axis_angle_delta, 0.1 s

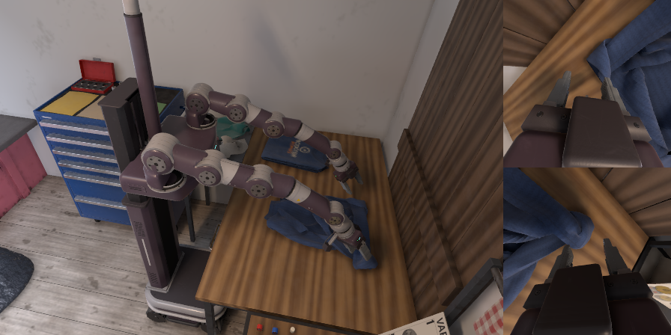R 758 -154 896, 57 1 -82, 63 -64 43, 60. L 757 212 894, 57 1 -82, -63 -64 -44, 60. Base. Camera 476 -926 1865, -13 76 -64, 98 19 3

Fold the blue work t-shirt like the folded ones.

right position: -0.6 -0.9 2.3; rotation: -0.29 0.96 0.00 0.9
left position: -0.7 0.6 2.4; rotation: -0.04 0.92 0.39 1.3
base: 0.0 0.0 0.0
